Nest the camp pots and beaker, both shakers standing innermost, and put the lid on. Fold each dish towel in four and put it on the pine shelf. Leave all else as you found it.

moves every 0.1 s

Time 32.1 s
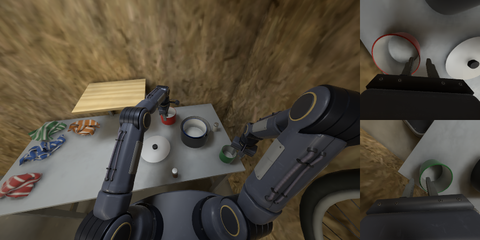C547 R583660330500600500418500557031e571535290 L475658400500600500484500401033e460579326 E495548

R499505499 L500505499
R499505500 L500505500
R499505500 L500505500
R500505500 L499505499
R500505499 L500505498
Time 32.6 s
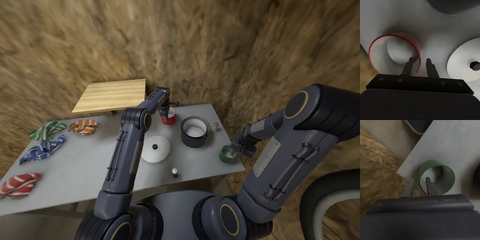C547 R583663330500600500418500557031e571536293 L476661401500600500484500401033e460580326 E495548

R499505499 L500505498
R499505499 L500505499
R499506499 L499506499
R499506499 L499506499
R499505499 L499505499
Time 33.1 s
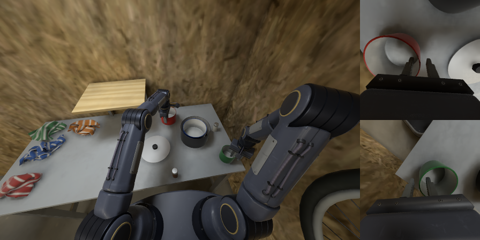C547 R583666330500600500417500557031e571538296 L476664400500600500484500401033e461582327 E495548

hold
hold
hold
R500500499500500500469 L499500499500500500467
hold
hold
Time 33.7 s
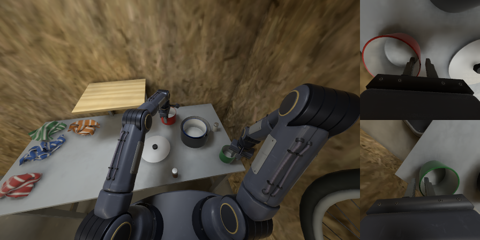C547 R584667330500600500418500557016e571538297 L475665401500600500484500401022e461582327 E495548

hold
hold
L500499498
L500500498
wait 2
L500496498
